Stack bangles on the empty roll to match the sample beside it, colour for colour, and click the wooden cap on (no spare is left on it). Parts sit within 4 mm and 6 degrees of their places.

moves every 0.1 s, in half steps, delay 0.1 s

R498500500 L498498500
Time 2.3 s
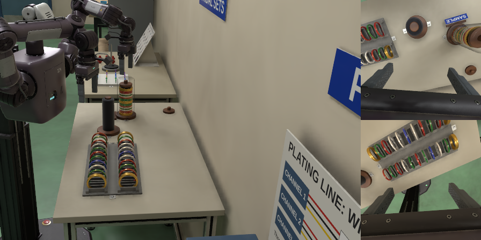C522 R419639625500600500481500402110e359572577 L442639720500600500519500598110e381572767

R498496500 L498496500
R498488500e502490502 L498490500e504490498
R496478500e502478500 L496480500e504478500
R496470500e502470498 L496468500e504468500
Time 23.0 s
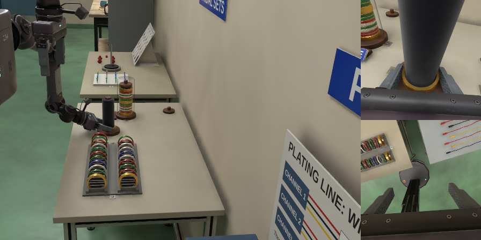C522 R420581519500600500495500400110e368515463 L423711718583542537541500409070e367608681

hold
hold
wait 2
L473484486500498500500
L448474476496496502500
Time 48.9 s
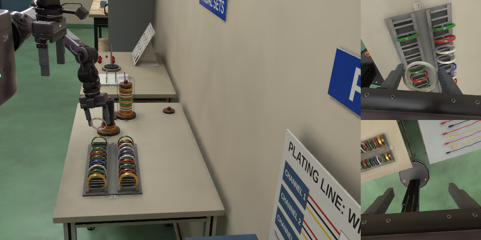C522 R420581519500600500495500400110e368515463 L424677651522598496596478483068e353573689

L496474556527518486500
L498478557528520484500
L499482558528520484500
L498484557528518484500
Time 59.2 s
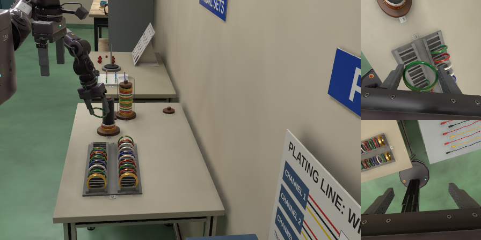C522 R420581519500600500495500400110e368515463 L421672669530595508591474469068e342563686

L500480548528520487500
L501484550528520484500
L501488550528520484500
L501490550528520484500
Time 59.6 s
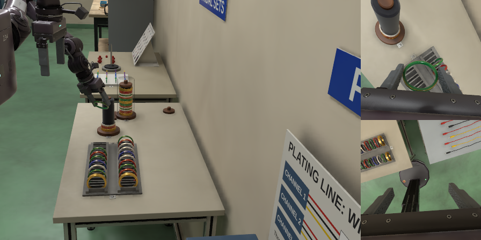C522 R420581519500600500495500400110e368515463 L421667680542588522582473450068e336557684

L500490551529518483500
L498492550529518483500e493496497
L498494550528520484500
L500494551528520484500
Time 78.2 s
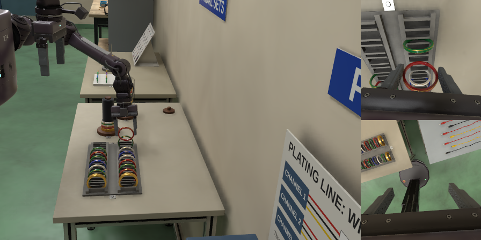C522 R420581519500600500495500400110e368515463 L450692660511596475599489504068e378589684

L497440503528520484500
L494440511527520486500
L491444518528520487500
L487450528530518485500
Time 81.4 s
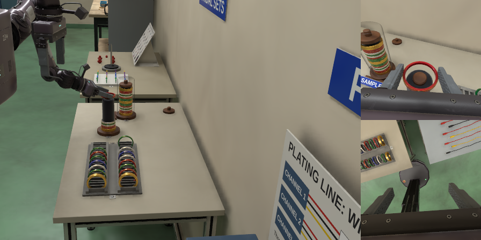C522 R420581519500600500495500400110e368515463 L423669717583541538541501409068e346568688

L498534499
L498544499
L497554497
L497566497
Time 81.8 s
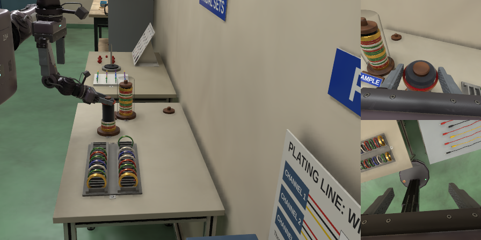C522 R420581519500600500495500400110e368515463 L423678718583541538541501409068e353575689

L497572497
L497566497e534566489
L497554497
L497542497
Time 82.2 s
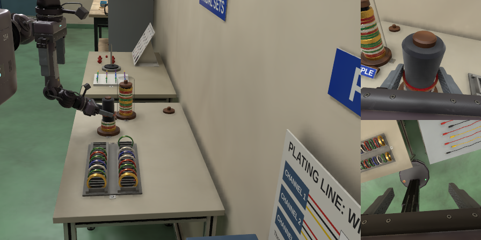C522 R421581519500600500495500400110e368515463 L423693718583541538541501409068e363589688

L500528497500500500518
L497514497
hold
hold
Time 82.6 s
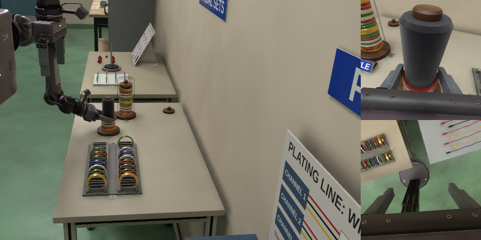C522 R420581519500600500495500400110e368515463 L423699717583541538541501409076e365596686

hold
hold
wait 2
L472488487
L448480476496498502500
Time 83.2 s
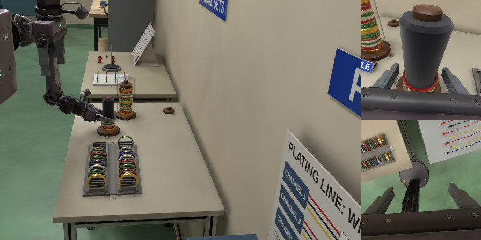C522 R420581519500600500495500400110e368515463 L423699717583541538541501409086e365596686

L444480473487490507500
L460482473478484511500
L484482469474482513500
L502484466473482514500
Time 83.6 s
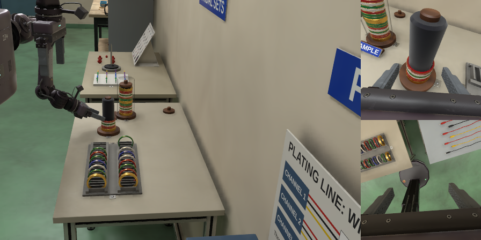C522 R420581519500600500495500400110e368515463 L412695712577551539549493413086e360587688

L514486463473482514500
L522486463473482514500
L526488464473482514500
L526488467473482514500
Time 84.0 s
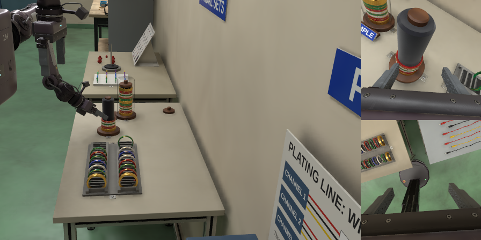C522 R421581519500600500495500400110e368515463 L417692704565566538562482424086e354574689

L528490469472482516500
L528492469472482516500
L528492466473482514500
L528494466473482514500
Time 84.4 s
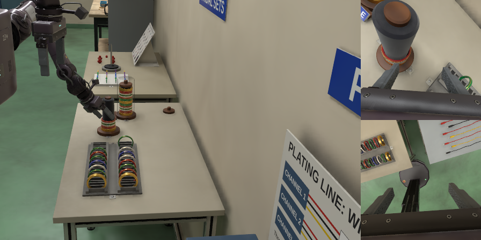C522 R420581519500600500495500400110e368515463 L423690697552580530574475438086e350568688

L526494467472482516500
L526496467473482517500
L528496466475480516500
L528498466473480514500
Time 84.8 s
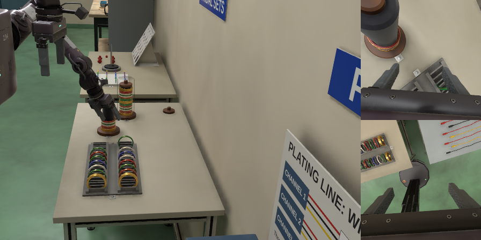C522 R420581519500600500495500400110e368515463 L430689690539590519585473455086e351570689

L526498464473482514500
L526498464473482514500
L528498466473482514500
L528500466473482514500
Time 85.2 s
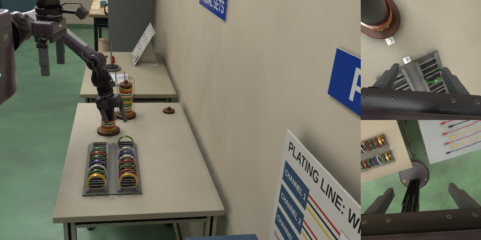C522 R420581519500600500495500400110e368515463 L436689683527596504593475474086e357576689

L528502466475482516500
L526506464475482516500
L526512464473482514500
L525518469473482514500
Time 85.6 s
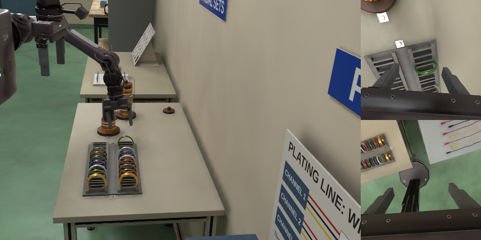C522 R420581519500600500495500400110e368515463 L443691675516598488598483492086e367582688

L520526472473482514500
L513532477474482513500
L507534482477484512500
L504532488480486509500
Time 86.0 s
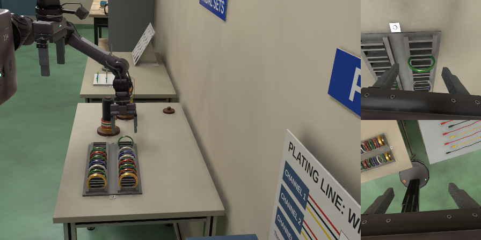C522 R420581519500600500495500400110e368515463 L447697670509595470599493508086e377590685

L501534493484488507500
L499534494489492507500
L499534494495496503500
L498532496
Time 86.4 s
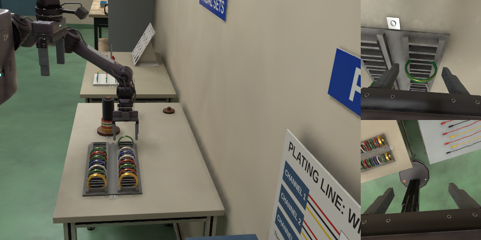C522 R420581519500600500495500400110e368515463 L448705669506591460599501516086e384596680

L497520497
L500504497
hold
hold
hold
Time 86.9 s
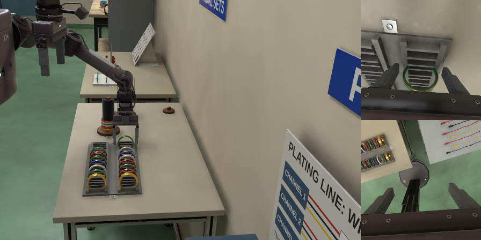C522 R420581519500600500495500400110e368515463 L448709668506591459599501516086e386599679

hold
L498498499500500500476
hold
hold
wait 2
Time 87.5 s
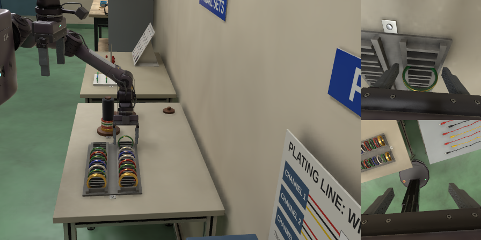C522 R420581519500600500495500400110e368515463 L448709669506591459599501516086e386599678

hold
hold
hold
L497484497501500498492
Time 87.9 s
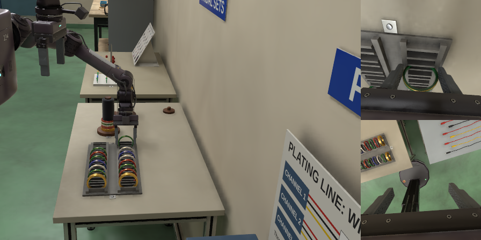C522 R420581519500600500495500400110e368515463 L448709669506591459599501516068e386599678

L497458497
L497442500508504496500
L497442500518512491500
L498446499523518488500
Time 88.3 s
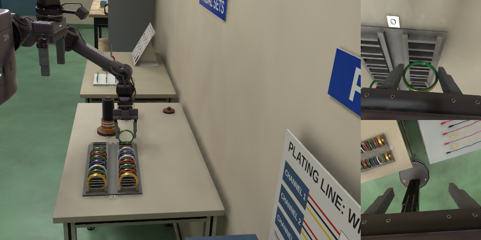C522 R420581519500600500495500400110e368515463 L449700669507593464599497514068e382595682

L500444500527520486500
L500442500527520486500
L501442498527518486500
L500444500528518484500
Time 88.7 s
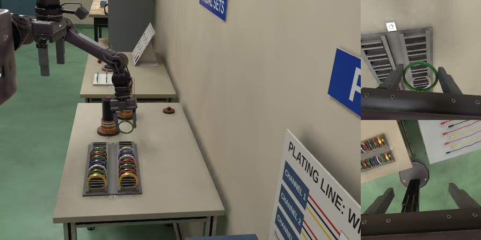C522 R420581519500600500495500400110e368515463 L449688669514597481599485497068e374587686

L497444503528520484500
L494444508528520484500
L489446517530520485500
L484454526528520487500
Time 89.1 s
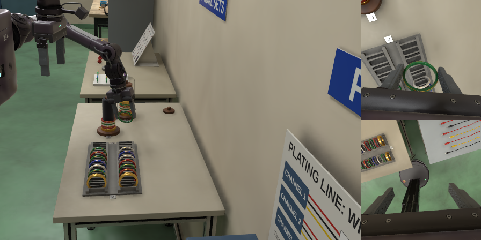C522 R420581519500600500495500400110e368515463 L448676671524597500595476478068e366580688

L481462533527520486500
L479470539528520484500e448476504
L473478543528518484500
L473482543528518484500
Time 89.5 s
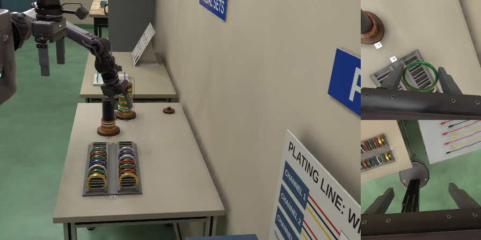C522 R420581519500600500495500400110e368515463 L445669679536592516587473459068e356574689

L472488544528520484500
L475490544528520484500
L474490546528520484500
L472490544528520484500
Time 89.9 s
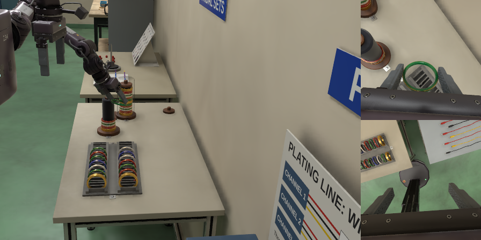C522 R420581519500600500495500400110e368515463 L439666689550582529576474441068e344567688

L472490544528520484500
L473492543528520484500
L472494544528520484500
L472496544528520481500
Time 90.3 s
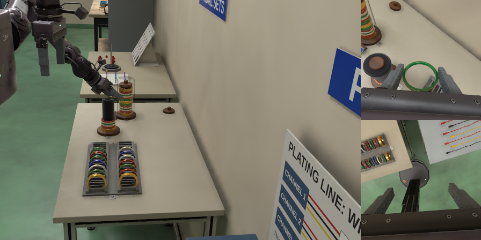C522 R420581519500600500495500400110e368515463 L433665699563569536563481425068e338561685

L475498544528520481500e507508503
L476500542528518484500
L477502538525516484500
L478504531523514488500
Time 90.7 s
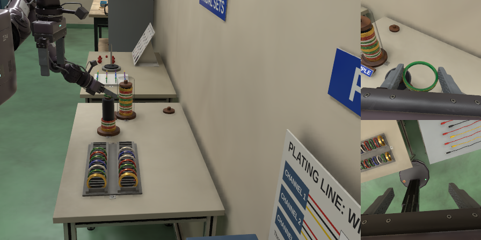C522 R420581519500600500495500400110e368515463 L428666709576553538550491414068e339561686

L482502526519512489500
L484502523515510491500
L484504523511506493500
L486504517505504497500
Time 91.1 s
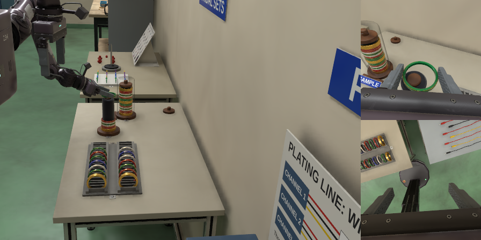C522 R420581519500600500495500400110e368515463 L424667716583542538542499409068e344565687

hold
hold
hold
hold
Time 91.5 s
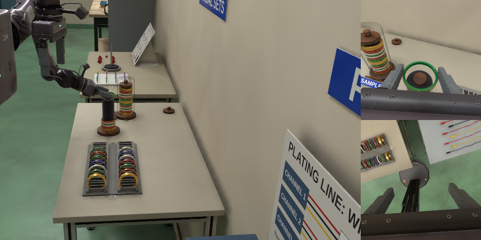C522 R420581519500600500495500400110e368515463 L423668718583541537541500409068e346567688

L498506499
L497518500
L497532500
L498544499
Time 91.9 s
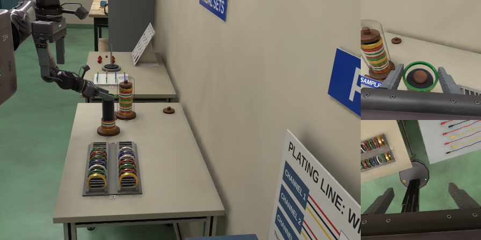C522 R420581519500600500495500400110e368515463 L423670718583541537541500409068e347569688

L498562499
L497574497
L498578496
L497574497
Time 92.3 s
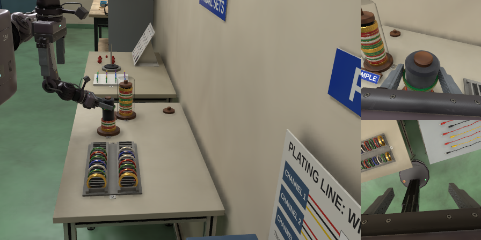C522 R420581519500600500495500400110e368515463 L423685718584541537540500409068e357581689

L497558497e524556489
L495538496500498503518e509538492
L494518498
L498502499500500500500
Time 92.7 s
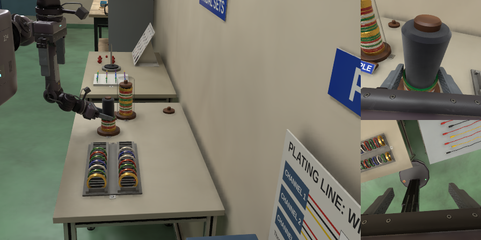C522 R420581519500600500495500400110e368515463 L423697718583542537541500409068e364593687

hold
hold
hold
hold
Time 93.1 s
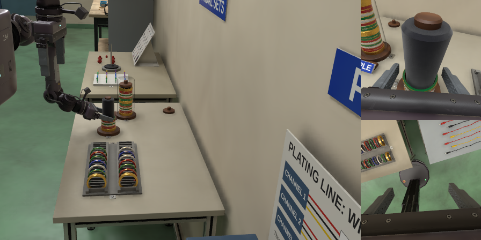C522 R420581519500600500495500400110e368515463 L423697718583542537541500409086e364594686

hold
L468490485499498502500
L443482472496496502500
L439480467487490507500
L453482462476484511500
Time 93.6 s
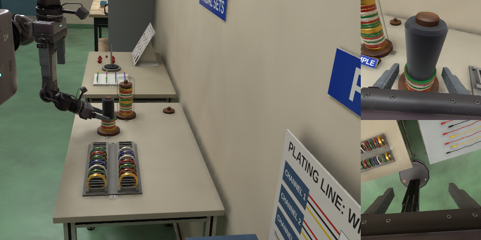C522 R421581519500600500495500400110e368515463 L417695715582543538542499409086e363591687

L476484453472480513500
L493486445472480516500
L504488441472482516500
L508488442470482515500
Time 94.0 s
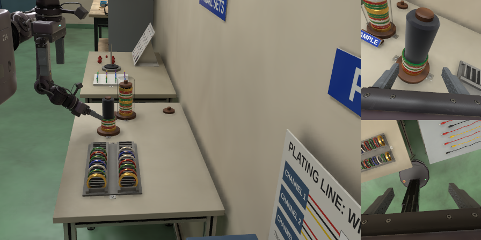C522 R420581519500600500495500400110e368515463 L411692705571559539555487418086e356577689

L509490441470480515500
L509490441472480516500
L509492441472482516500
L509494441472482516500
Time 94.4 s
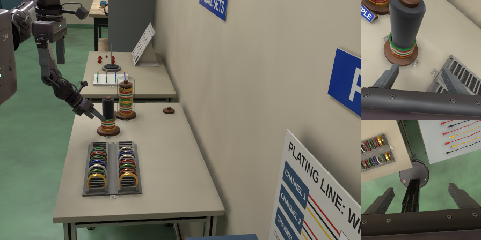C522 R420581519500600500495500400110e368515463 L413690692558574534569477431086e350568688

L509494441472480516500
L512494440472480516500
L509496441472480516500
L508498439471480517500
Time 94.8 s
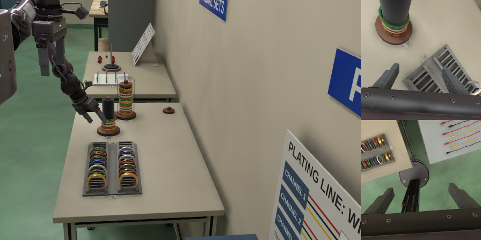C522 R420581519500600500495500400110e368515463 L416689680545586524581473448086e347566688

L509500441471480517500
L510500439472480516500
L508500439472480516500
L509500438472480516500
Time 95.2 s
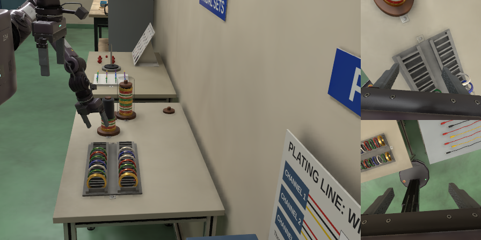C522 R420581519500600500495500400110e368515463 L419689667531595510591474467086e350570689

L509502438470480515500
L509504438470480515500
L510506439472482516500
L510510439472482516500
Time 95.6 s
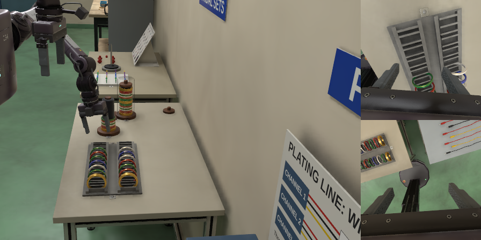C522 R420581519500600500495500400110e368515463 L421690653519598492597480487086e357575689

L509520443473480514500
L509530448473480514500
L504536460474482513500
L500540472476484511500
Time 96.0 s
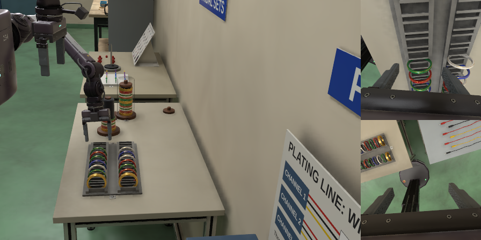C522 R420581519500600500495500400110e368515463 L424695641511596474599491505086e365582688

L498542483481488511500
L499540489487492507500
L498538493493496502500
L499536494
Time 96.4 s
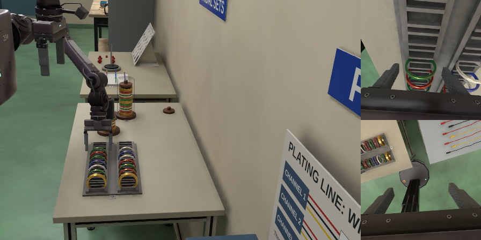C522 R420581519500600500495500400110e368515463 L424704637506592461599500515086e370588687

L498522496
hold
hold
hold
L498498499500500500476
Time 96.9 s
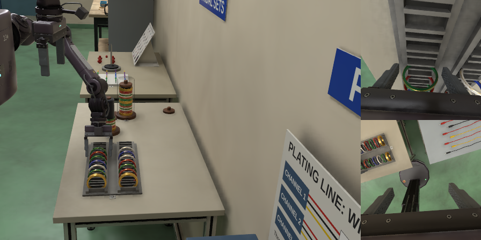C522 R420581519500600500495500400110e368515463 L424709636506591460599500516086e372591686

L498498499
hold
hold
hold
hold
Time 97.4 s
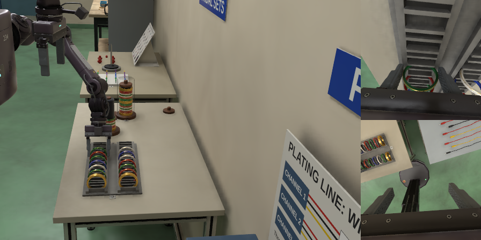C522 R420581519500600500495500400110e368515463 L424709636506591460599500516068e372591686

L497484497
L497458497501500498492
L498440499508504496500
L500438500518512491500
